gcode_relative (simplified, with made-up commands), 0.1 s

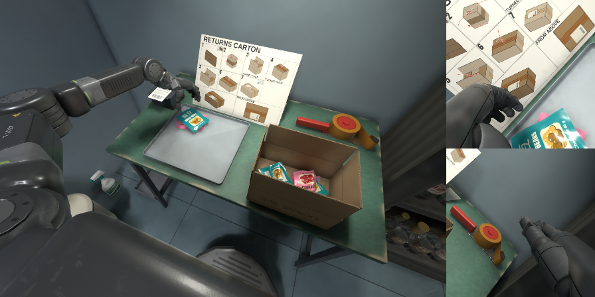R 426 -362 1041, 27 7 -96, 93 25 28, 30, tips 56 104 75, 27 144 97, 4 154 102, -17 145 98, -40 123 85. L 571 389 874, -2 -6 -100, -94 33 0, 80, tips 15 0 124, 21 -94 126, 4 -95 125, -13 -95 121, -28 -96 107. Base. Head 22 53. Camera 71 28 1401, 54 23 -81, 38 -92 -1

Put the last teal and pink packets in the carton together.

T1 G91 G1 X0.0 Y0.0 Z0.0 A0.0 B0.0 C0.0 S29.7
T2 G91 G1 X2.8 Y-1.5 Z-19.6 A0.0 B0.0 C-1.0 S74.5
T2 M100 (thumb) 0.0 -5.0 0.0
T2 M100 (index) 0.0 4.2 0.0
T2 M100 (middle) 0.0 5.2 0.0
T2 M100 (ring) 0.0 5.2 0.0
T2 M100 (little) 0.9 4.3 1.4
